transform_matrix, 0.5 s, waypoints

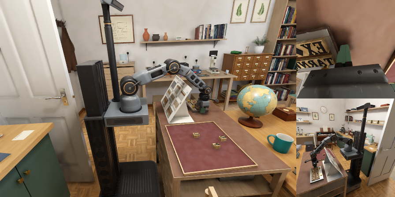R 627 104 25, 1 0 -100, 2 -100 0, 0. Base. Camera 152 -907 574, 3 93 -38, 100 -5 -3
matrix: 1.000 0.017 0.006 0.627 0.017 -1.000 -0.005 0.104 0.006 0.005 -1.000 0.025; gripper: 0.000
base: 0.000 0.000 0.000

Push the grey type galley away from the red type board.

matrix: 0.987 0.160 0.006 0.637 0.160 -0.987 -0.003 0.093 0.005 0.003 -1.000 0.100; gripper: 0.038
